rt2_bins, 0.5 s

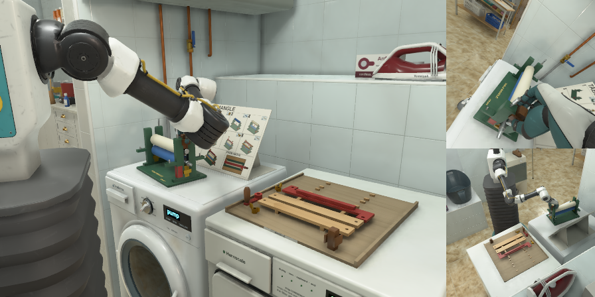R 495 -452 1025, 0 8 -100, 94 35 2, 26, tips 15 28 125, 20 69 125, 4 68 125, -13 64 122, -27 66 109. Base. Camera -706 -252 1306, 93 -27 -26, -29 -96 -2

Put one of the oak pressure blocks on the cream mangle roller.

0 128 128 128 128 128 128 130 128 116 128 128 136 128 128 136 128 128 139 128 128 139 128 128 128 128
